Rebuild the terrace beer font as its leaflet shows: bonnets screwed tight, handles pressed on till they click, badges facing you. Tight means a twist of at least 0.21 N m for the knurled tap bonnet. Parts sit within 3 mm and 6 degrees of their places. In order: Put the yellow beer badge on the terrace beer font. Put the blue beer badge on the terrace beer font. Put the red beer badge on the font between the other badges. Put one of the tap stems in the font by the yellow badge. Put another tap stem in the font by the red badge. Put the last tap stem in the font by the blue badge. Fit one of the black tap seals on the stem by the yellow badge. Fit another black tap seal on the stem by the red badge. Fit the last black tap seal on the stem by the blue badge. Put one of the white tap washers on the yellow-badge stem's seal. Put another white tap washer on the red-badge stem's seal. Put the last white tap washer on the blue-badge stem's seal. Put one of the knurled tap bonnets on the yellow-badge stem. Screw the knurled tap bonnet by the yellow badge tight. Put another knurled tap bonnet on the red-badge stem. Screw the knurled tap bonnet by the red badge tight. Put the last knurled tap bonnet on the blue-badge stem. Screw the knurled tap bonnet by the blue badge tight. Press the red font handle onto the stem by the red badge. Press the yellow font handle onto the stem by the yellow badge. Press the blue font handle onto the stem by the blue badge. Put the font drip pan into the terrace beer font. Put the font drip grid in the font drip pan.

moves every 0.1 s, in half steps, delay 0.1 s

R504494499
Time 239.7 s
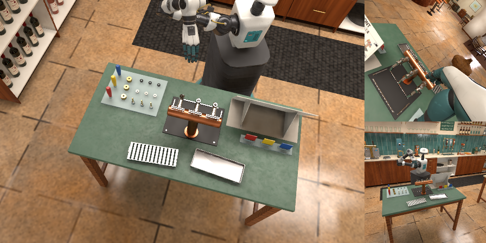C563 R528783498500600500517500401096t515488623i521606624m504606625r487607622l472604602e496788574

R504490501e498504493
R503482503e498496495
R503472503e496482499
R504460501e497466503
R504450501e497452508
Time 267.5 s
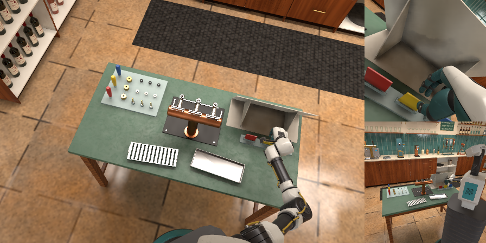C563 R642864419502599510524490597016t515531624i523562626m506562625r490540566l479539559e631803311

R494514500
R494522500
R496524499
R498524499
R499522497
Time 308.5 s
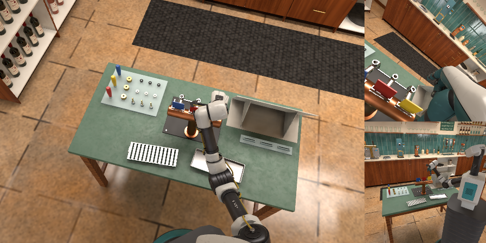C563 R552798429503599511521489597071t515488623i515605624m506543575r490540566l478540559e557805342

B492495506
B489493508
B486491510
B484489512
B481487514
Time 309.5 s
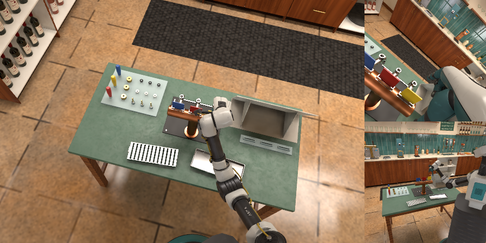C563 R555798420502599511512489599071t515488623i515605624m506543575r490540566l478540559e569805333

B467477525
B464475527
B463474528
B461474529
B460473531
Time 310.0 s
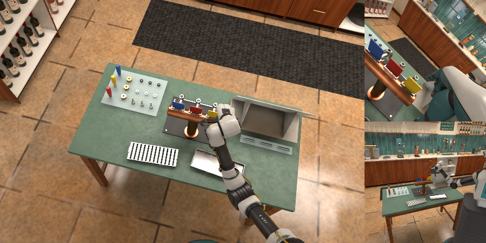C563 R559798411501599511502489599071t515488623i515605624m506543575r490540566l478540559e582805325

B459471532
B457470532
B455469533
B455469534
B455468534
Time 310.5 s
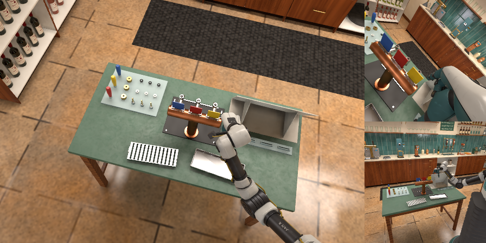C563 R564798400500599511490489599071t515488623i515605624m506543575r490540566l478540559e597805317

B454468535
B453467536
B454468535
B453467536
B454468535
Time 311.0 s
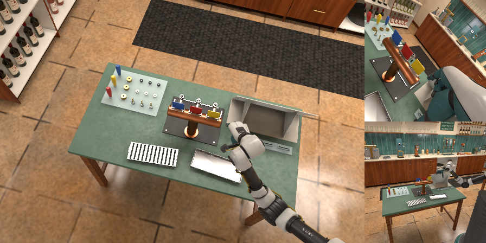C563 R571798388498599511477489597071t515488623i515605624m506543575r490540566l478540559e615805311

B454468535
B454468534
B455468534
B456469534
B457470533
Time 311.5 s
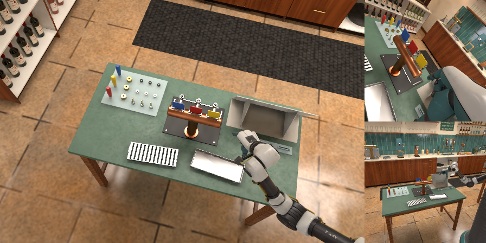C563 R580798379497599511465489593071t515488623i515605624m506543575r490540566l478540559e633805308

B457471532
B459472531
B461473530
B463474528
B464475527
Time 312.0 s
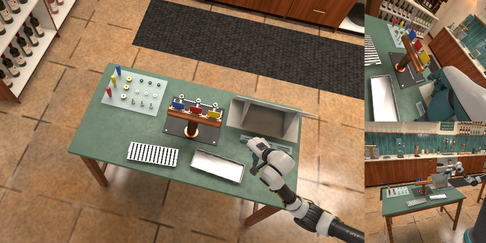C563 R589797371496599511454489588071t515488623i515605624m506543575r490540566l478540559e650805306

B466477526
B469479524
B470480522
B473481520
B475483519
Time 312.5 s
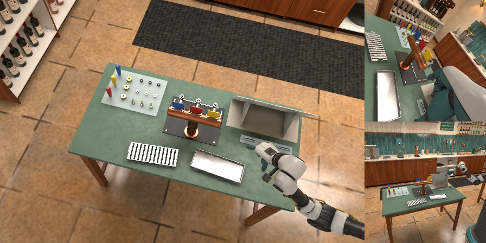C563 R596798365495599510447489584071t515488623i515605624m506543575r490540566l478540559e662805306

B477485517
B480487515
B483488513
B486491510
B488492509
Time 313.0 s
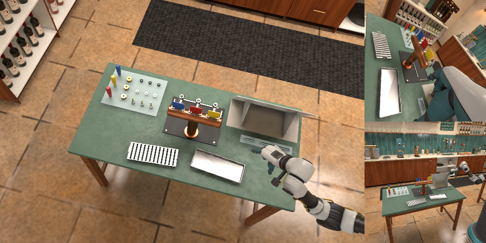C563 R602797362494599510442489581071t515488623i515605624m506543575r490540566l478540559e670805307

B492494507
B495496504
hold
B499499501
B499499501
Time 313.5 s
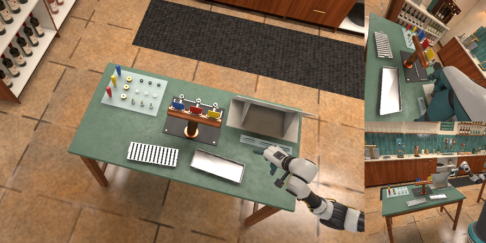C563 R603798362494599510441489580071t515488623i515605624m506543575r490540566l478540559e672805307

B498498502
B497496503
B495494504
B494492505
B494491506
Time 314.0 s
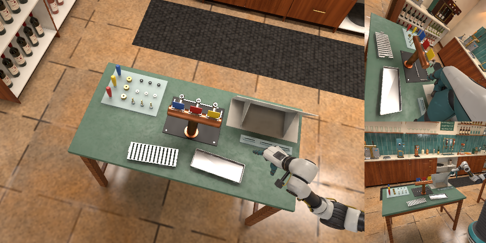C563 R604798362494599510440489579071t515488623i515605624m506543575r490540566l478540559e674805309

B493490507
B492489508
B491488508
B490486509
B489484510
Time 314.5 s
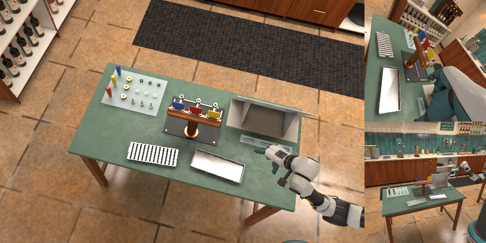C563 R605798363494599509438489577071t515488623i515605624m506543575r490540566l478540559e677805312

B488483511
B487482512
B487481513
B486479514
B485478515
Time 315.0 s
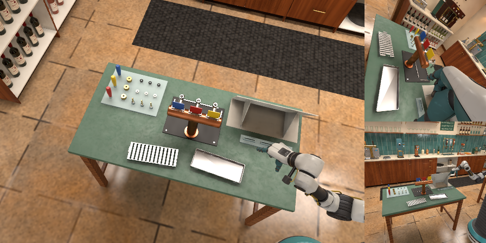C563 R609798365493599509434489575071t515488623i515605624m506543575r490540566l478540559e683805318

B484477516
B483476516
B482474517
B481474518
B481472519
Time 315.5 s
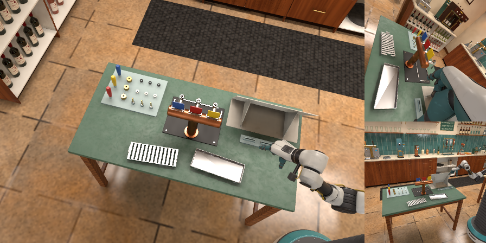C563 R613798368493599509430489570071t515488623i515605624m506543575r490540566l478540559e690805326

B480471519
B479470520
B479470520
B478468521
B477467522
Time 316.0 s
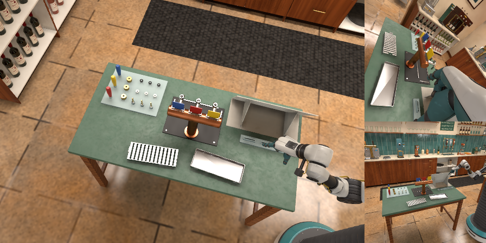C563 R618798373492599508425489565071t515488623i515605624m506543575r490540566l478540559e698805336

B477466523
B476465524
B476465523
B475464524
B475463525
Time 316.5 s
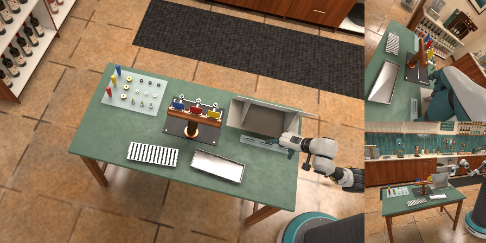C563 R623798378491599508420489558071t515488623i515605624m506543575r490540566l478540559e706805348

B474462526
B473462525
B472460526
B473460526
B473459527
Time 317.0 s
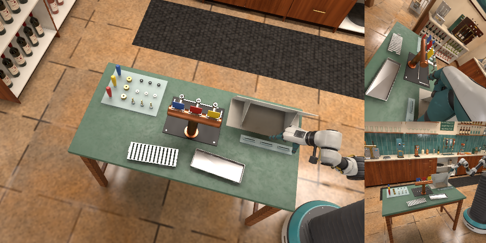C563 R628797384491599507414489550071t515488623i515605624m506543575r490540566l478540559e713805363

B473460527
B471458528
B472459528
B471458528
B471457528
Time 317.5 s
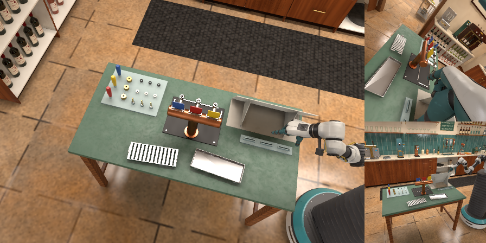C563 R633798391490599506410489541071t515488623i515605624m506543575r490540566l478540559e720805379

B471458528
B470457529
B470457529
B471456529
B471457528
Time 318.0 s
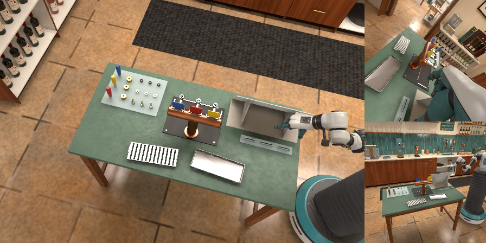C563 R637798400490599505406489532071t515488623i515605624m506543575r490540566l478540559e725805397

B471457528
B470457529
B471458529
B470457529
B470456529
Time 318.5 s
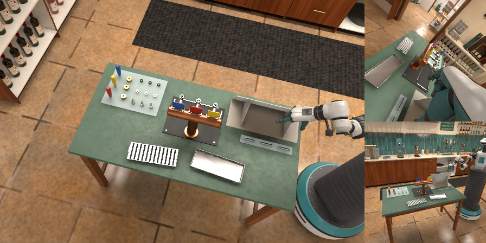C563 R640798408489599504403489521071t515488623i515605624m506543575r490540566l478540559e728805414

B471457528
B472457528
B471457528
B472459528
B472459528
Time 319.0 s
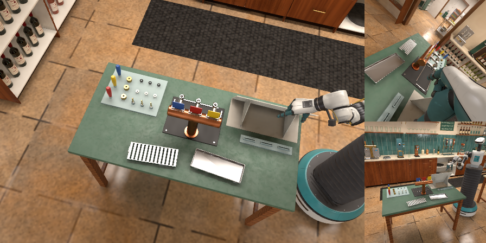C563 R642798417489599502401489511071t515488623i515605624m506543575r490540566l478540559e729805432

B472459527
B472460527
B473460527
B473461526
B473461525
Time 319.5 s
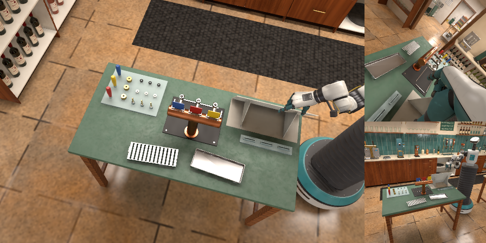C563 R644797425489599501401489501071t515488623i515605624m506543575r490540566l478540559e729805449

B474462525
B474462525
B475464524
B476465524
B476465524
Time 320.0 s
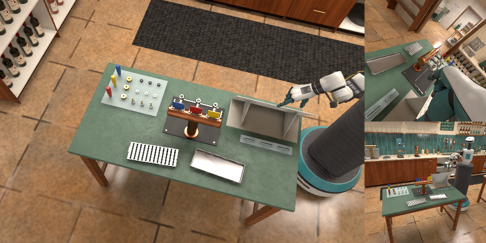C563 R644798434489599500401489492071t515488623i515605624m506543575r490540566l478540559e727805465

B477466523
B477467522
B477467522
B478469521
B479470520
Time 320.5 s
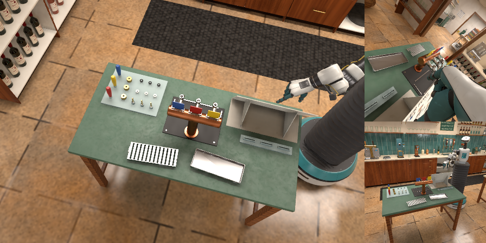C563 R644798441489599499402489484071t515488623i515605624m506543575r490540566l478540559e724805479

B480471519
B481472518
B481473518
B482474518
B483475517
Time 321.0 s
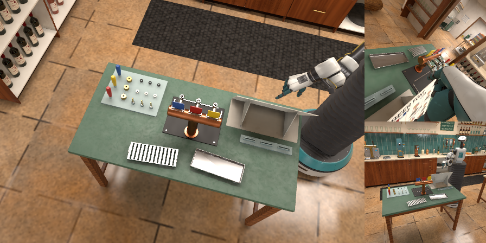C563 R644798446489599498403489477071t515488623i515605624m506543575r490540566l478540559e720805490

B484477516
B485478515
B485479514
B486480513
B487482512
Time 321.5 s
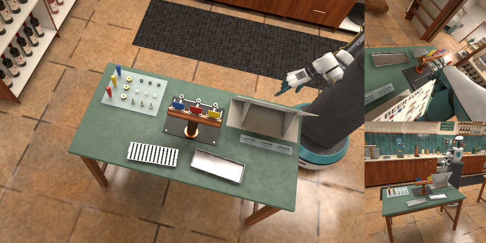C563 R643798451489599498405489471071t515488623i515605624m506543575r490540566l478540559e717805498

B488483511
B489484511
B490485510
B491487509
B492489508
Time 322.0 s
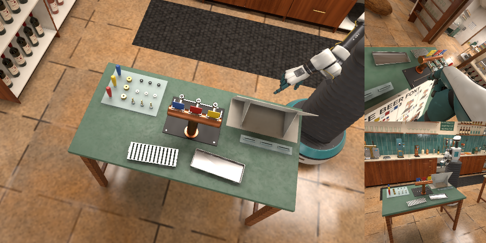C563 R642798455489599497406489468071t515488623i515605624m506543575r490540566l478540559e714805505

B493490507
B493491506
B494492505
B496494504
B497496503
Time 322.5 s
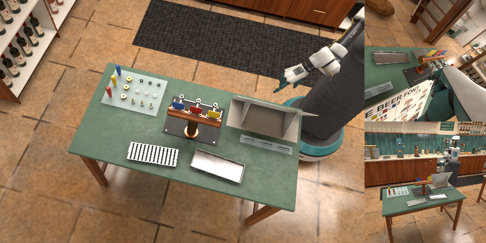C563 R642798457489599497407489465071t515488623i515605624m506543575r490540566l478540559e713805508

B498497502
B499498501
hold
B499498501
B499496502
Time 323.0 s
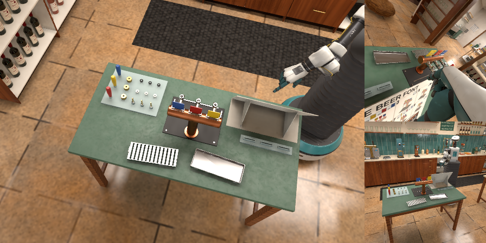C563 R642798457489599497407489465071t515488623i515605624m506543575r490540566l478540559e712805509

B499493504
B498490505
B498488506
B498486507
B497483508
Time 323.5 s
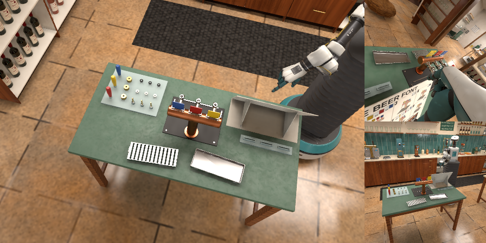C563 R639798458489599497408489463071t515488623i515605624m506543575r490540566l478540559e708805511

B496480510
B496478511
B496476512
B496473513
B495471514
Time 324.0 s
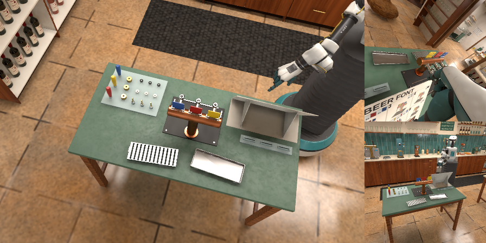C563 R634798459489599496409489460071t515488623i515605624m506543575r490540566l478540559e700805515

B495469515
B495467517
B494465518
B494463518
B494461519
